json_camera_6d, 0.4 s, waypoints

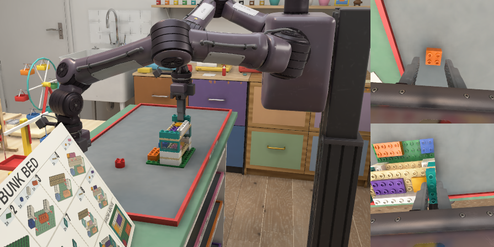R -13 -27 1336, 0 95 31, 26 -30 92, 14. L -305 144 1059, 0 95 32, 44 -29 85, 45. Base. Camera 530, 0 -95 -32
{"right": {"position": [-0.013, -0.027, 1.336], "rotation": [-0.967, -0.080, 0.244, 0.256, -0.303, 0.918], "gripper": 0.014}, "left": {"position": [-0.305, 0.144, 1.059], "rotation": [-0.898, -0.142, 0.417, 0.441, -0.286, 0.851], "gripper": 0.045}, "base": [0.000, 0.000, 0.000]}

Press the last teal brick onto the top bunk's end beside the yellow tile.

{"right": {"position": [-0.012, -0.025, 1.337], "rotation": [-0.964, -0.082, 0.252, 0.265, -0.303, 0.915], "gripper": 0.007}, "left": {"position": [-0.305, 0.144, 1.058], "rotation": [-0.898, -0.142, 0.417, 0.441, -0.285, 0.851], "gripper": 0.045}, "base": [0.000, 0.000, 0.000]}
